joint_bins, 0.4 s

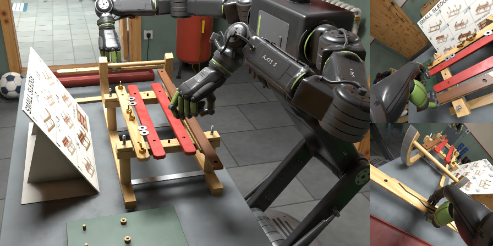R joints 70 64 -67 56 117 -93 -95, 468 -457 106, -1 0 -100, 6 100 0, 24, tips 15 26 124, 23 65 126, 6 65 125, -10 43 56, -22 42 51. L joints 85 58 -72 133 62 -91 71, 420 191 213, 0 0 -100, -100 1 0, 21, tips 17 -22 106, 17 -72 108, 6 -44 74, -10 -40 66, -21 -40 59. Torso joints 399. Base. Camera 774 1004 703, -33 -80 -49, -93 36 4

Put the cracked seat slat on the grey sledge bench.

111 121 128 118 128 142 113 25 128 128 128 128 128 128 128 128 128 128 128 128 128 128 128 128 128 128 128 128 128 128 57 128 128 128 128 128 128 128 128 128 128 128 128 128 128 128 128 128 128 128
